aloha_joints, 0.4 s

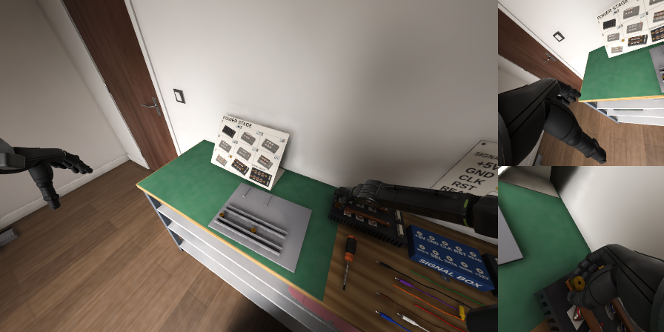R joints 91 72 -126 92 50 -29 60, 516 -449 83, -2 -1 -100, 98 -17 -2, 24, tips 12 21 104, 20 58 106, 5 58 105, -8 34 55, -18 32 49. L joints 153 85 -126 127 85 -80 42, 425 331 404, 0 0 -100, -100 0 0, 81, tips 13 10 103, 18 -89 104, 3 -90 105, -11 -90 102, -24 -88 86. Torso joints 837. Base. Camera 136 -11 665, 75 -10 -65, -13 -99 0
[2.664, 1.480, -2.202, 2.217, 1.491, -1.400, 0.731, 1.00, 0.013, 0.010, 0.103, 0.018, -0.089, 0.104, 0.003, -0.090, 0.105, -0.011, -0.090, 0.102, -0.024, -0.088, 0.086, 1.586, 1.261, -2.198, 1.602, 0.864, -0.500, 1.052, 0.30, 0.012, 0.021, 0.104, 0.020, 0.058, 0.106, 0.005, 0.058, 0.105, -0.008, 0.034, 0.055, -0.018, 0.032, 0.049, 0.837, 0.000, 0.000, 0.000]

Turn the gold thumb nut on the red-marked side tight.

[2.664, 1.480, -2.201, 2.218, 1.490, -1.400, 0.732, 1.00, 0.013, 0.010, 0.103, 0.018, -0.089, 0.104, 0.003, -0.090, 0.105, -0.011, -0.090, 0.102, -0.024, -0.088, 0.086, 1.649, 1.264, -2.289, 1.544, 1.156, -0.325, 0.619, 0.31, 0.012, 0.021, 0.104, 0.020, 0.058, 0.106, 0.005, 0.058, 0.105, -0.009, 0.034, 0.055, -0.018, 0.032, 0.050, 0.837, 0.000, 0.000, 0.000]
